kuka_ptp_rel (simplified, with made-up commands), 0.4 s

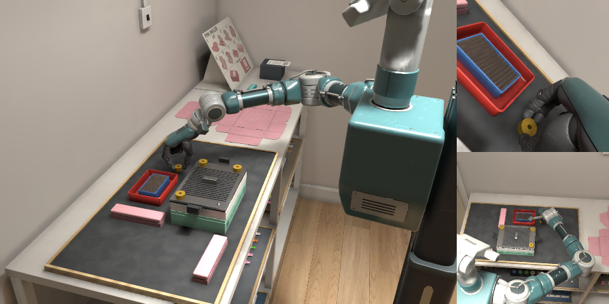R joints 72 49 -82 88 65 -49 22, 639 -174 47, 0 0 -100, 92 38 0, 18, tips 15 30 124, 24 63 125, 6 63 125, -10 40 60, -21 40 54. Torso joints 652. Base. Camera 20 855 743, 35 -81 -48, -91 -41 2

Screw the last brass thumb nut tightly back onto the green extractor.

PTP_REL {A1 0.14, A2 0.08, A3 0.11, A4 0.12, A5 0.14, A6 -0.22, A7 -0.07}
GRIP(3.2)
SET_thumb({thumb_x -0.6, thumb_y 1.3, thumb_z -0.8})
SET_index({index_x -0.7, index_y -0.9, index_z -0.9})
SET_ring({ring_x 0.1, ring_y 0.5, ring_z -1.3})
SET_little({little_x -0.6, little_y 0.9, little_z -2.4})
